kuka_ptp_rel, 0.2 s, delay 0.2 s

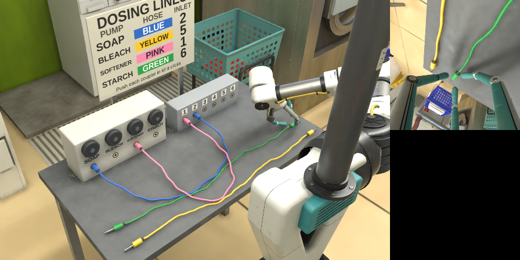R joints 78 65 -103 104 55 -96 42, 509 -553 38, -5 -59 -81, 100 3 -9, 36, tips 0 -24 200, 21 12 199, -21 12 200. Torso joints 428. Base. Camera -304 490 1024, 63 -46 -63, -59 -81 0

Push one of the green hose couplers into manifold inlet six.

PTP_REL {A1 -0.79, A2 -0.50, A3 -0.14, A4 -0.87, A5 -0.35, A6 0.81, A7 0.22}
GRIP(25.2)
SET_thumb({thumb_x 0.0, thumb_y 3.0, thumb_z 0.0})
SET_index({index_x -2.0, index_y -1.0, index_z 0.0})
SET_middle({middle_x 2.0, middle_y -1.0, middle_z 0.0})
